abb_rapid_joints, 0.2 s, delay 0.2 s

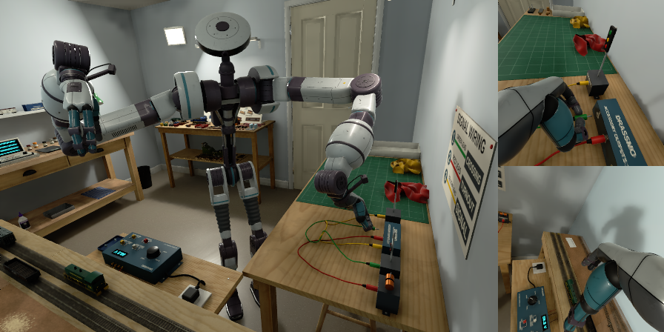R joints 24 74 25 121 77 -96 23, 504 -515 454, 0 0 -100, 100 0 0, 119, tips 21 -14 152, 30 130 154, 6 130 155. L joints 103 37 -124 97 -110 88 39, 677 314 32, 53 24 -82, 71 -65 27, 0, tips 25 -44 133, 27 -70 136, 9 -55 79. Torso joints 545. Base. Camera 1325 -326 616, -89 28 -35, 32 94 -8
T_ROB_R: MoveAbsJ [23.7,74.3,25.4,120.7,77.3,-96.3,23.2], vmax, fine, tool0;
T_ROB_R: g_MoveTo 119.0;
T_ROB_R: Set_thumb [21.3,-13.6,151.9];
T_ROB_R: Set_index [30.0,129.6,153.6];
T_ROB_R: Set_middle [5.7,130.3,154.5];
T_ROB_L: MoveAbsJ [102.8,36.7,-124.5,96.8,-110.0,88.2,38.6], vmax, fine, tool0;
T_ROB_L: g_MoveTo 0.0;
T_ROB_L: Set_thumb [24.7,-43.6,133.2];
T_ROB_L: Set_index [27.2,-69.6,135.6];
T_ROB_L: Set_middle [9.0,-55.4,78.5];
Set_torso [545.1];
Set_base [0.0,0.0,0.0];

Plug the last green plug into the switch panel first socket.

T_ROB_R: MoveAbsJ [23.6,74.3,25.4,120.6,77.2,-96.3,23.1], vmax, fine, tool0;
T_ROB_L: MoveAbsJ [102.8,36.7,-124.5,96.9,-110.1,88.2,38.8], vmax, fine, tool0;
T_ROB_L: Set_thumb [26.4,-47.8,131.4];
T_ROB_L: Set_index [28.2,-64.0,132.4];
T_ROB_L: Set_middle [9.0,-55.2,78.8];
Set_base [0.0,0.1,0.0];
